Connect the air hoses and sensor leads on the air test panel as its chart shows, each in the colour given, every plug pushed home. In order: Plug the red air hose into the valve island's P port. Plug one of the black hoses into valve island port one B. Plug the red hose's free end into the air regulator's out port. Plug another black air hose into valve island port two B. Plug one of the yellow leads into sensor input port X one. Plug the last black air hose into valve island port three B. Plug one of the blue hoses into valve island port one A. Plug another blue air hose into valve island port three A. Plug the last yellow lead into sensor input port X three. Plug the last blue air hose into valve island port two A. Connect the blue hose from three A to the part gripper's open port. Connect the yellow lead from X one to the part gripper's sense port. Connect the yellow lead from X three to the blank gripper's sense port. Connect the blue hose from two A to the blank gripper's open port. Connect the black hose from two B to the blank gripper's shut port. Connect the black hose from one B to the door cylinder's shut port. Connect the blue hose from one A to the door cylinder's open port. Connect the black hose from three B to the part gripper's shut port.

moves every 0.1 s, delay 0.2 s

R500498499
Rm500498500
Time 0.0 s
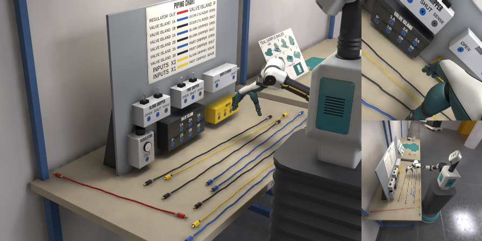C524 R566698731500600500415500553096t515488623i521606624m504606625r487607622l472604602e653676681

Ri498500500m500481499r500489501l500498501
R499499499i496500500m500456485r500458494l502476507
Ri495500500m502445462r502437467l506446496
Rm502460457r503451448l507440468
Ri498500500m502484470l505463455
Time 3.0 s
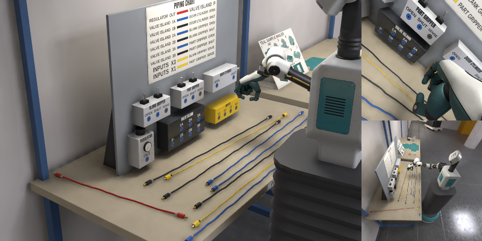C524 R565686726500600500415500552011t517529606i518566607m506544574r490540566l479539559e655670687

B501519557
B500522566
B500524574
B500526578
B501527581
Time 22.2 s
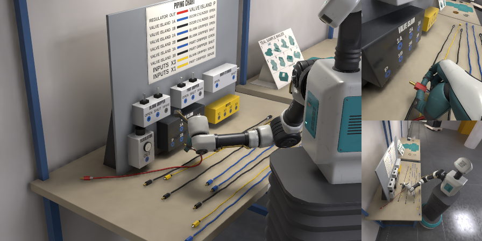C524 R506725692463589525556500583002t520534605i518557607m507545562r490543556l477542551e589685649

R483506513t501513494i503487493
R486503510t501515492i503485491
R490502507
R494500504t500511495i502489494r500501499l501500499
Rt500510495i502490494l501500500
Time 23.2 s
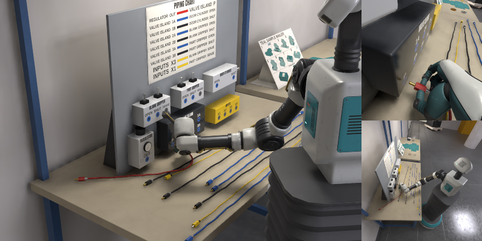C524 R497730701464589527561500579002t519534606i520557608m507545562r490544555l478542551e576685645

R496498504500499500500t500509496i500491495
R495498504r500499500
R495498503t501508496
R496498502i502492495
R498498501i502492496
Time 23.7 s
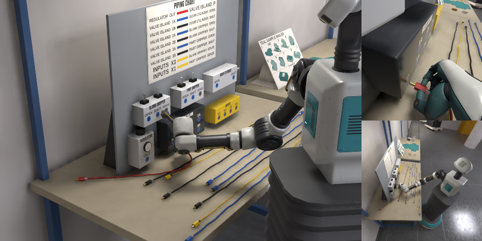C524 R495730702464589527560500580002t519534606i518557607m507545562r490544555l478542551e574685645

hold
R500498500t501507497
Rt501509495i501490494
Rt501511495i501488493
R500497499502500502500
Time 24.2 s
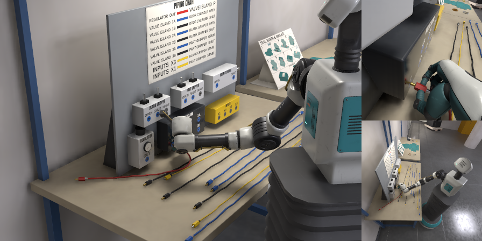C524 R494730703464589527560500580002t519534606i519558608m507545562r490543555l478542551e573684645

R500496499504500505500i502489494
R500495499507500509500t501510495i502490494
R500495500508500510500t501506498i501494497r500501500
R499495500
R499495500498500498500t502506497
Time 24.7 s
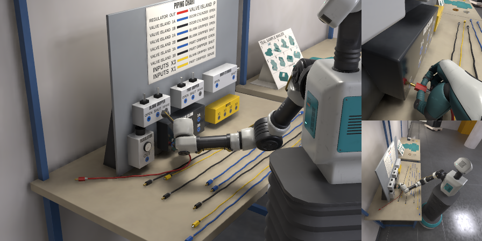C524 R494729703459586531560500580002t518534606i518557607m507545562r490543555l478542551e575685645

R499496499495500494500t502507496i501493496
R499497500496500495500
hold
Rt501506497i501494497
hold
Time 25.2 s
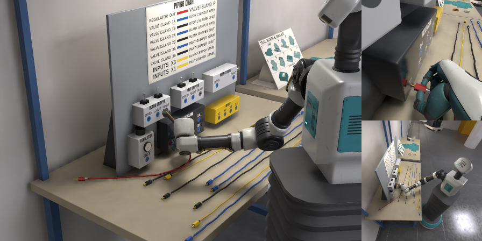C524 R494728703459586531560500580003t519534606i518558607m507545562r490544556l478542551e575685645

Rt501509496i501492496m500500501r500499501
R500498499500501500500t502517491i503485491m500499502l501499501
R499497499500502500500t503524484i505478484
R498497499500503499500
R497497500500503499500t503526483i505477483m500501499
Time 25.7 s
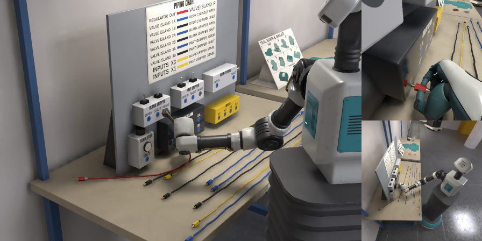C524 R494728703459586531561500580002t518534606i518558607m506545563r490543556l478542551e575685645

R497498501500502500500r499500499l500501499
R497498501
R497498501500501500500
R498498501
hold
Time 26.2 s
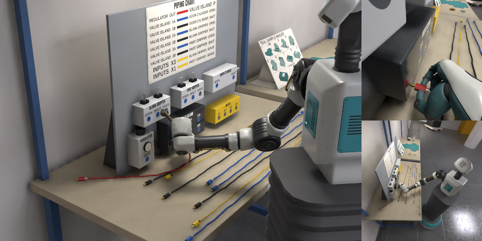C524 R493728703461586532563500577002t518535607i518558608m506545563r490543556l478542551e573685644

hold
R498497501500499500500
R496497502500497500500
R494496503
R492496503
R490496503
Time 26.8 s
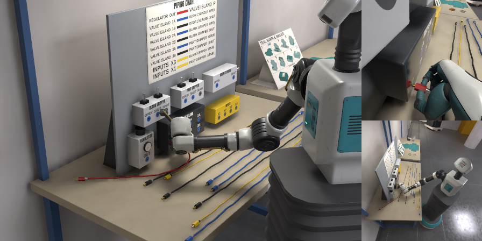C524 R493728704461586532563500578002t518535607i518558608m506545563r490543556l478542551e572685644

R489497503500501500500
R489496503
R489496502501501501500t505524483i506475481r500501500
R490496501501501501500
R490496500
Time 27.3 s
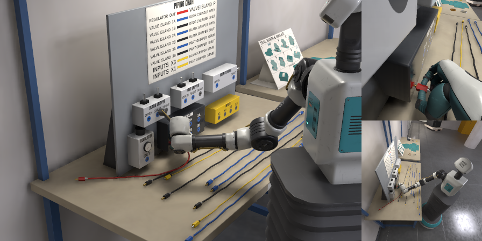C524 R492728704461587532563500577001t516536606i518559608m506545563r490543556l478542551e569684643

hold
hold
R495496498
R498496497
R501497496500500500500
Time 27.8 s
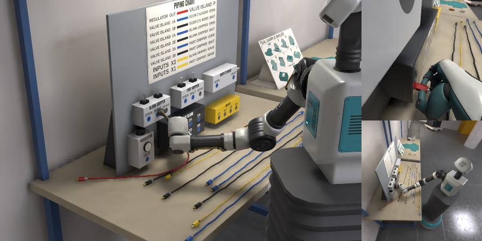C524 R491728705462586533564500576001t516536606i518559609m506545563r490543556l478542551e568684642

R503497495
hold
R502497496
hold
hold
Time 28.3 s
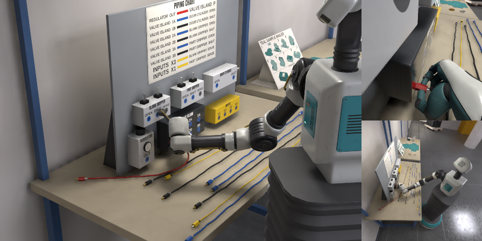C524 R491728705461586533564500577001t517536606i518559609m506545563r490543556l478542551e570685643

R501497498
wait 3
Rt502516491i504483490
Rt500503499i500497499
Rt500498500i500501500
Rt501496501i500504500
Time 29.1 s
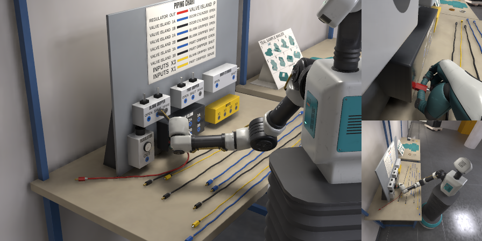C524 R491728705461586533564500577001t517536606i518559609m506545563r490543556l478542551e570684643

Rt500492500i499507499m500499502r500499501l500499501
R501499499i499507498m500499505r500500503
Rt500496499i500504498m500500506r500499504l501498505
Ri500500499m500500506r500497505l500499503
R502497499i500499500m500500505r500498506l501499505
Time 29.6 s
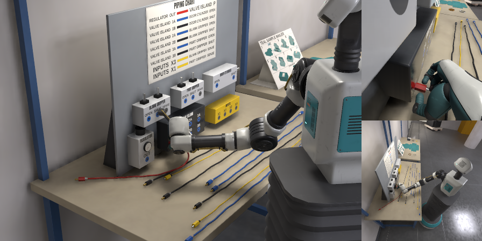C524 R491728704461586533564500577013t517528607i517567608m506544566r490543558l478541552e570684643

R504493496m500499504r500500503l501499504
R507488493m500499503r500501503l501499504
R511481490t500501500r500500502l500500502
R514476488l500500501
R518474486r500499501
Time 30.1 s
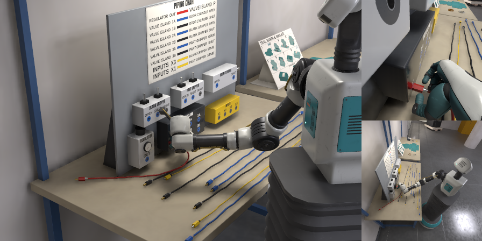C524 R493725703461586533564500576013t518527606i517567608m506543573r490541565l479539559e572685644

R518476486
R516482487
R511487491
R506494494
hold
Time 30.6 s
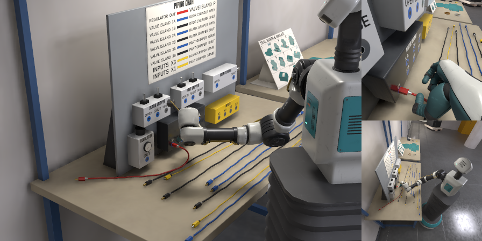C524 R501716697461586533564500577012t518528606i517567608m506543574r490540566l479539559e581684650

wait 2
R500498499
hold
B502502498
B509509490
B519519477
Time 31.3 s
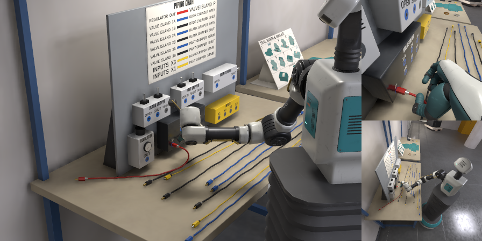C524 R501715696461586533564500576012t518528606i517567608m506543574r490540566l479539559e582683650

B530530463
B537537454
B542541449
B541540451
B536535457
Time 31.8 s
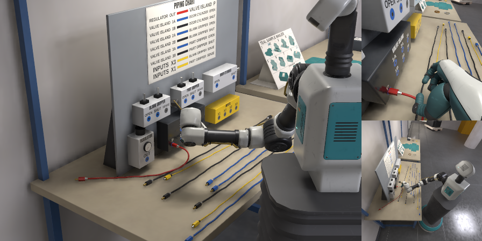C524 R506714693465586537573500569012t518528606i517567608m506543574r490540566l479539559e581684640

B526526467
B514515481
hold
hold
hold
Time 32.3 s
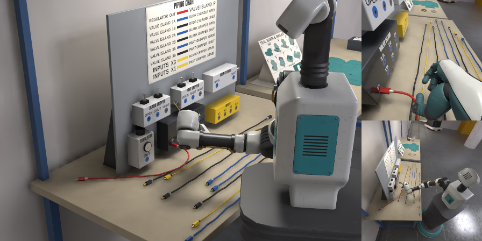C524 R508715689470586541580499560012t518528606i517567608m506543574r490540566l479539559e578683626

hold
hold
hold
hold
hold
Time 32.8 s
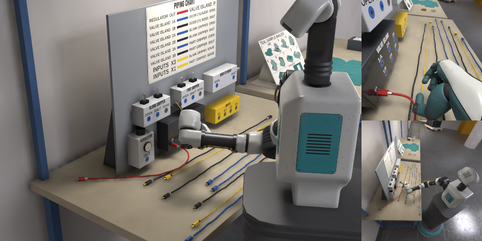C524 R509715689470586541580500560012t518528606i517567608m506543574r490540566l479539559e578683626

hold
hold
hold
R500499496500498500500
R500500493500496499500
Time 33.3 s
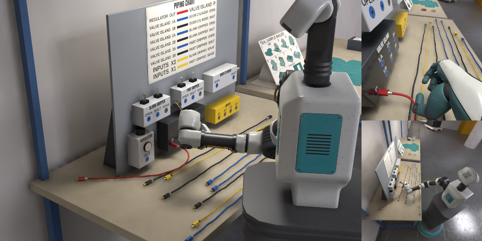C524 R509715689470586541580500560012t518528606i517567608m506543574r490540566l479539559e578683626

R501501488500492499500
R501501483500488499500
R502502477500484499500
R502503473500482498500
R502504471500480498500
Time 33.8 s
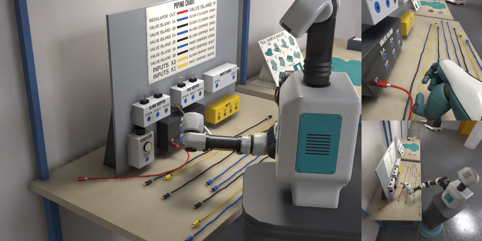C524 R509716684466587537572499569012t518528606i517567608m506543574r490540566l479539559e582684625

R502505470500479498500
R502505470500478498500
R502505471500479498500
R501505470500479498500
R501505470499479498500
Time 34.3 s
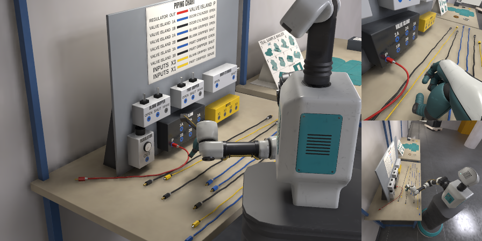C524 R510718670459588524546497589012t518528606i517567608m506543574r490540566l479539559e596684623

R501505470499478498500
R501505470500478497500
R501505470500479497500
R501505470500479498500
R501505471499479498500
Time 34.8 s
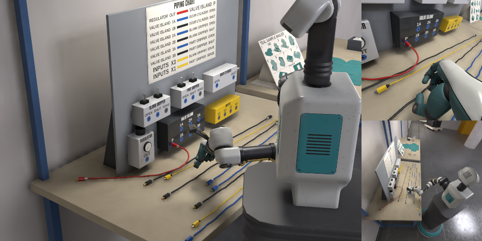C524 R511721656457590509512496599012t518528606i517567608m506543574r490540566l479539559e608681621

R501505470499479498500
R500505470500479498500
R500505470500479498500
R500505470500479498500
R500505470499478498500
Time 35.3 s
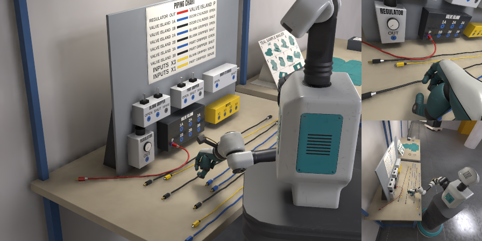C524 R512724642460591494477496597012t518528606i517567608m506543574r490540566l479539559e617679617

R501505470499478498500
R500505471500479498500
R500505470500479498500
R500505471500480498500
R500504474499482498500
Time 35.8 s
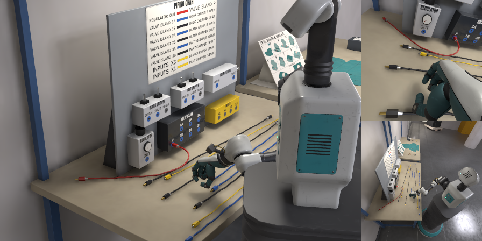C524 R513727627467593481445497584012t518528606i517567608m506543574r490540566l479539559e623677614

R500503479499485498500
R499502485500489498500
R499501490500493499500
R499500494
hold
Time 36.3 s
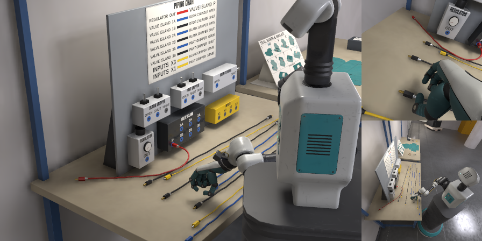C524 R514729617476593474426500567012t518528606i517567608m506543574r490540566l479539559e625679610

hold
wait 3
R498499499
R497500499
hold
hold
